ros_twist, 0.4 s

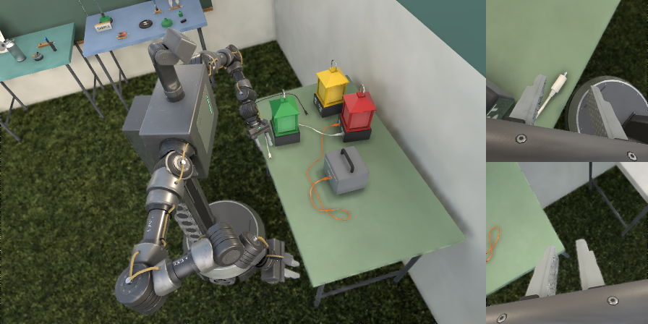R 456 -521 407, 62 2 -79, 0 -100 -2, 23. L 322 219 77, 37 -50 -79, -81 -59 0, 49. Base. Camera 448 -825 1374, -15 58 -80, 99 8 -13

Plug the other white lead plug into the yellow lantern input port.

right_twist: {linear: {x: 0.000, y: 0.000, z: 0.000}, angular: {x: 0.00, y: 0.00, z: 0.00}}
right_gripper: {position: 0.023}
left_twist: {linear: {x: 0.013, y: -0.019, z: -0.083}, angular: {x: 0.00, y: 0.00, z: -0.02}}
left_gripper: {position: 0.049}
cmd_vel: {linear: {x: 0.000, y: 0.000}, angular: {z: 0.000}}
